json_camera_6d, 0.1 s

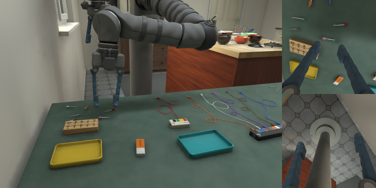R -195 -256 933, -1 92 39, -96 -11 25, 124. L -117 27 640, -9 96 26, 95 1 30, 45. Camera 336, 1 -92 -39
{"right": {"position": [-0.195, -0.256, 0.933], "rotation": [-0.269, 0.370, -0.889, -0.963, -0.110, 0.246], "gripper": 0.124}, "left": {"position": [-0.117, 0.027, 0.640], "rotation": [-0.288, -0.273, 0.918, 0.953, 0.007, 0.301], "gripper": 0.045}}

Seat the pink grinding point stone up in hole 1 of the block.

{"right": {"position": [-0.195, -0.257, 0.933], "rotation": [-0.269, 0.370, -0.889, -0.963, -0.109, 0.247], "gripper": 0.124}, "left": {"position": [-0.127, 0.029, 0.643], "rotation": [-0.300, -0.365, 0.881, 0.954, -0.104, 0.282], "gripper": 0.045}}
